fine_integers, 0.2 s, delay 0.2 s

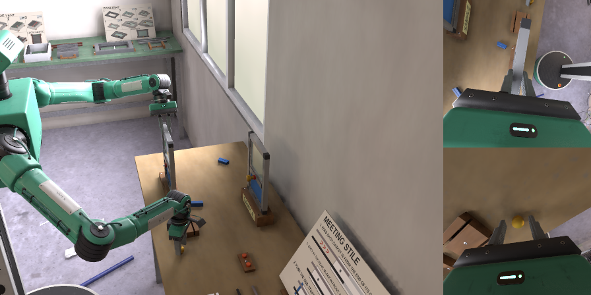R 600 -304 32, 0 -1 -100, -50 -86 1, 50. L 636 123 300, 0 -46 -89, -100 0 0, 19. Base. Camera 388 -1675 1253, 23 84 -50, 96 -27 -1
60022,-30362,3224,30260,-8154,-33,4978,63593,12255,30019,19466,-19551,4781,1878,0,0,0

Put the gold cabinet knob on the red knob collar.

60039,-30386,2423,30266,-8153,-7,4978,63586,12260,30031,19468,-19551,4778,0,-10,-2,1
